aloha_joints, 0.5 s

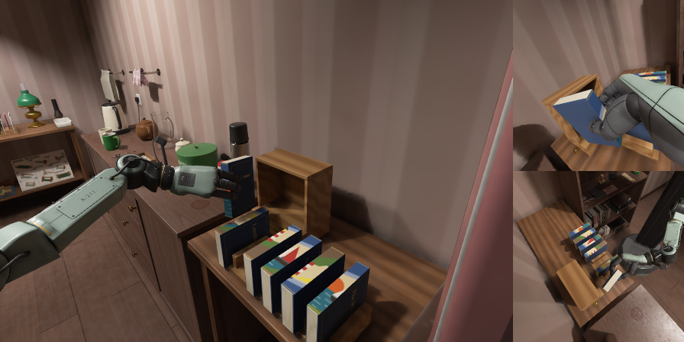R joints 0 2 99 -61 -61 127, 656 -166 174, 82 -22 -53, -16 -97 16, 24, tips 20 35 148, 27 79 150, 6 79 150, -16 77 145. Torso joints 723. Camera 52 -573 525, 81 42 -40, 44 -90 -6
[-0.008, 0.041, 1.720, -1.063, -1.069, 2.219, 0.21, 0.020, 0.035, 0.148, 0.027, 0.079, 0.150, 0.006, 0.079, 0.150, -0.016, 0.077, 0.145, 0.723]

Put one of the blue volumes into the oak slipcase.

[-0.088, 0.133, 1.456, -1.257, -1.226, 2.731, 0.08, 0.020, 0.070, 0.134, 0.026, 0.057, 0.143, 0.005, 0.069, 0.146, -0.016, 0.072, 0.144, 0.724]
